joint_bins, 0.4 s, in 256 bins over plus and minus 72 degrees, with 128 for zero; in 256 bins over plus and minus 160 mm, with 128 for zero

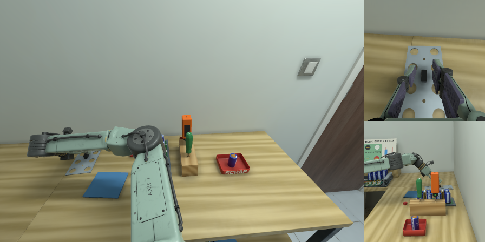R joints 8 99 -98 82 54 -78 -92, 896 295 56, 70 -8 -71, -12 -99 0, 34. Torso joints 600. Base. Camera 242 -24 553, 82 -23 -52, -27 -96 0

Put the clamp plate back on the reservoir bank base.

128 126 127 128 126 129 130 73 128 128 128 128
